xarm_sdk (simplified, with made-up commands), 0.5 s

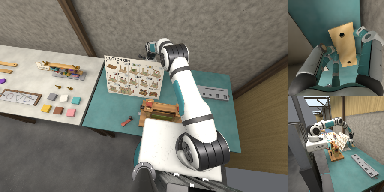R 691 253 827, 0 0 -100, 31 -95 0, 46, tips 0 -11 145, 69 -16 146, 46 55 147, -7 8 145, -4 -1 143. Base. Camera 5 199 1723, 43 7 -90, 16 -99 0
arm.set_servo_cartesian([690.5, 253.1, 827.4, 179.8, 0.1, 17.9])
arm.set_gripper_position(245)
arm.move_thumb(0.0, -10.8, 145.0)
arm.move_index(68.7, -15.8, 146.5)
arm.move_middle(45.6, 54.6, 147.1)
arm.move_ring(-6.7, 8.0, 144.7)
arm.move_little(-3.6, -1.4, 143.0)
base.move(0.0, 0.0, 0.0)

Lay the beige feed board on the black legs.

arm.set_servo_cartesian([689.7, 252.2, 871.3, 179.9, 0.2, 17.9])
arm.set_gripper_position(166)
arm.move_thumb(0.0, 9.5, 130.6)
arm.move_index(29.8, -9.9, 142.3)
arm.move_middle(19.4, 27.3, 144.0)
arm.move_ring(10.3, -14.1, 122.5)
arm.move_little(20.1, 6.3, 122.3)
base.move(-0.1, -0.1, 0.0)
